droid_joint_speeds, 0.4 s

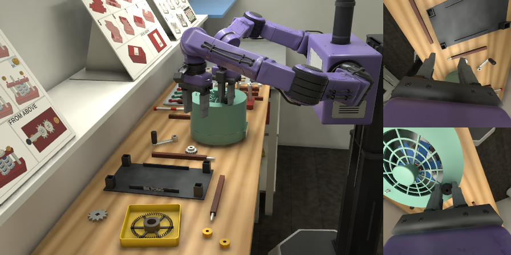R joints 111 6 84 83 76 108 163, 450 72 180, 0 0 -100, -85 52 0, 25. L joints 114 52 82 84 58 128 39, 544 308 232, 0 0 -100, 79 -61 0, 55. Torso joints 730. Base. Camera 467 1473 704, 7 -91 -41, -100 -6 -3

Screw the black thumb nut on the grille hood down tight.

[0.00, -0.01, 0.00, -0.01, 0.00, 0.00, 0.01, 0.56, 0.00, 0.00, 0.00, 0.00, 0.00, 0.00, 0.00, 0.42, 0.000, 0.000, 0.000, 0.000]
